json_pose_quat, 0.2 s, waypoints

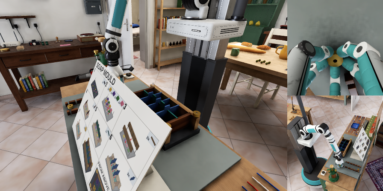R 545 -58 30, 0 0 -100, 95 31 0, 20, tips 0 -18 145, 17 -5 145, 11 15 146, -11 14 146, -17 -6 145. Base. Camera 782 674 441, -43 -74 -52, -86 50 0
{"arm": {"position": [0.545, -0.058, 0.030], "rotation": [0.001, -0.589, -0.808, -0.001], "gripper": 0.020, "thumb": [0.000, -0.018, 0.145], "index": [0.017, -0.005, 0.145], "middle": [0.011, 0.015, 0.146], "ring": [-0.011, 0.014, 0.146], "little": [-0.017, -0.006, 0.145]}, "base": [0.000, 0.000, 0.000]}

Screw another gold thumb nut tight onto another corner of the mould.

{"arm": {"position": [0.545, -0.058, 0.035], "gripper": 0.006, "thumb": [0.000, -0.007, 0.140], "index": [0.002, -0.001, 0.137], "middle": [0.000, 0.001, 0.136], "ring": [-0.001, 0.001, 0.137], "little": [-0.002, 0.000, 0.137]}}
